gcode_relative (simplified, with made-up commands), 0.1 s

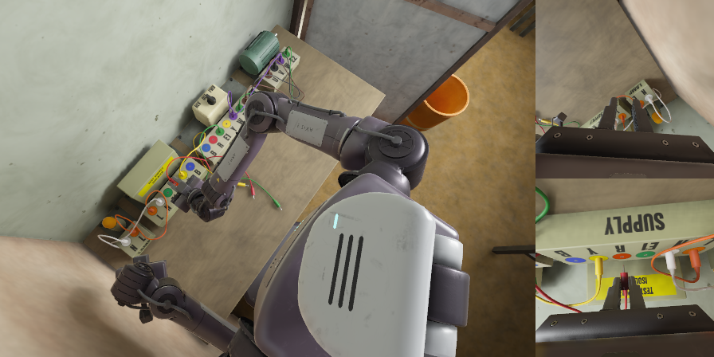R 538 19 918, 86 0 -51, 0 100 0, 12. L 386 249 1050, 21 0 -98, 68 71 15, 24. Base. Camera 173 60 1939, 11 -23 -97, -80 -59 5

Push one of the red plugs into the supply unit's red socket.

T1 G91 G1 X-0.4 Y-0.3 Z-2.6 A0.0 B0.0 C0.0 S0.0
